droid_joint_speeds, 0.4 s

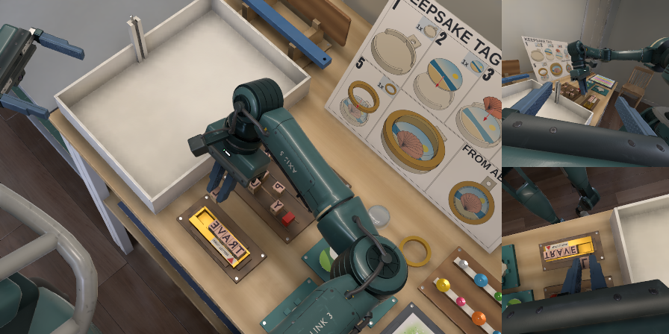R joints 70 33 -72 85 -82 100 -96, 442 -125 91, -37 21 -90, 53 85 -1, 15. L joints 41 38 -23 83 -50 83 -69, 491 149 244, -9 -99 -7, -100 9 -1, 110. Torso joints 385. Base. Camera 10 -278 1092, 44 10 -89, 26 -97 2

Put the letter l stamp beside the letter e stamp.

[-0.14, 0.01, -0.06, 0.19, -0.09, -0.16, 0.13, 1.00, 0.00, 0.00, 0.00, 0.00, 0.00, 0.00, 0.00, 0.00, 0.000, 0.000, 0.000, 0.000]
